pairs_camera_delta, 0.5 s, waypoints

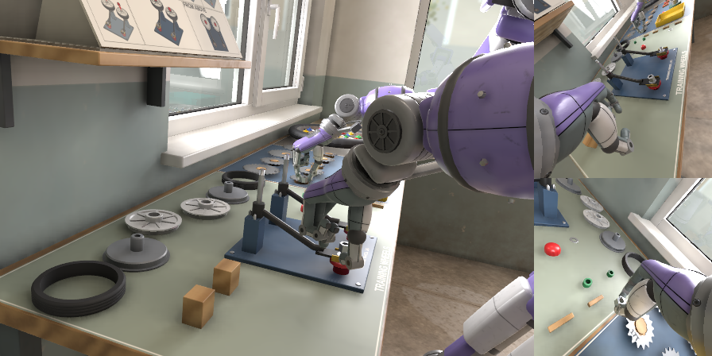R 104 -3 1196, -10 96 27, -98 -6 -18, 4, tips 15 33 124, 16 59 126, 7 45 63, -10 42 57. L 86 105 569, -11 95 28, 43 30 -85, 20, tips 17 -23 108, 17 -72 109, 6 -43 74, -10 -40 66. Base. Camera 349, 10 -96 -27

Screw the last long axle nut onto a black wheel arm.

R: position x=+0 y=+0 z=+0 grip=-4 thumb thumb_x=+2 thumb_y=+17 thumb_z=-6 index index_x=+3 index_y=-17 index_z=-7 middle middle_x=+0 middle_y=+0 middle_z=+0 ring ring_x=+0 ring_y=+0 ring_z=+0 | L: grip=+50 thumb thumb_x=-2 thumb_y=+33 thumb_z=+15 index index_x=-2 index_y=-34 index_z=+15 middle middle_x=+0 middle_y=+0 middle_z=+0 ring ring_x=+0 ring_y=+0 ring_z=+0
